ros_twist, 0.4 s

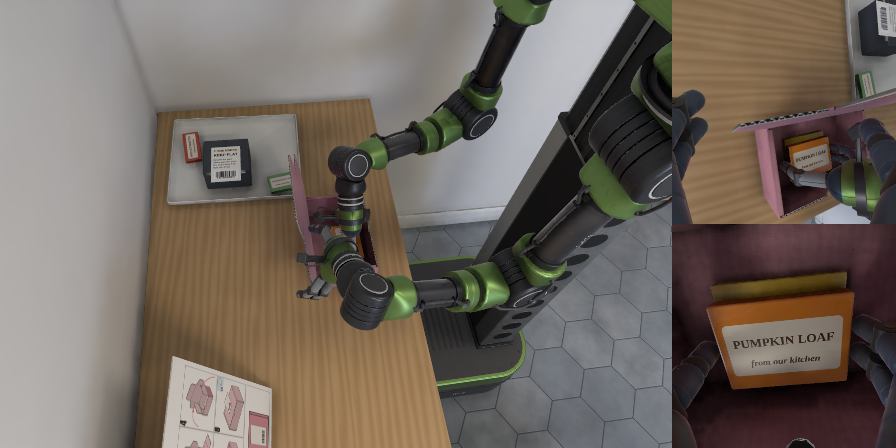R 430 -9 37, 2 0 -100, -1 -100 0, 103, tips 0 -61 145, 12 60 147, -12 60 147. L 535 122 204, 40 -44 -80, -21 -90 38, 121, tips 0 70 145, 12 -68 146, -12 -68 146. Base. Camera 589 595 1123, -11 -52 -85, -99 14 4

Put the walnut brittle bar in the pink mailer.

right_twist: {linear: {x: 0.000, y: 0.000, z: 0.030}, angular: {x: 0.00, y: 0.00, z: 0.00}}
right_gripper: {position: 0.111}
right_thumb: {thumb_x: 0.000, thumb_y: -0.003, thumb_z: 0.000}
right_index: {index_x: 0.000, index_y: 0.003, index_z: 0.000}
right_middle: {middle_x: 0.000, middle_y: 0.000, middle_z: 0.000}
left_twist: {linear: {x: 0.000, y: 0.000, z: 0.000}, angular: {x: 0.00, y: 0.00, z: 0.00}}
left_gripper: {position: 0.120}
left_thumb: {thumb_x: 0.000, thumb_y: 0.000, thumb_z: 0.000}
left_index: {index_x: 0.000, index_y: 0.000, index_z: 0.000}
left_middle: {middle_x: 0.000, middle_y: 0.000, middle_z: 0.000}
cmd_vel: {linear: {x: 0.000, y: 0.000}, angular: {z: 0.000}}
